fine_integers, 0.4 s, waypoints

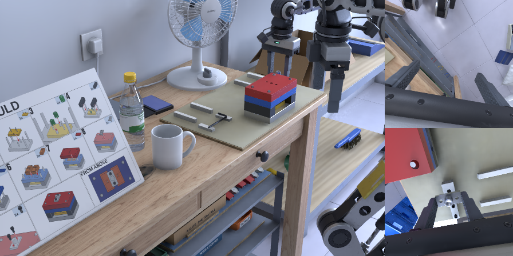R 304 -410 83, 0 0 -100, 76 -65 0, 48. L 339 220 283, 0 0 -100, 0 100 0, 110. Base. Camera 668 1279 754, -5 -89 -46, -100 5 0
30410,-40972,8312,28557,13043,35,4764,33874,21951,28250,-12,31406,-1,11000,0,0,0

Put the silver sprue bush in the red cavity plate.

32026,-36594,15450,28569,13050,6,3756,33876,21956,28248,-13,31405,-1,11000,-13,6,-1
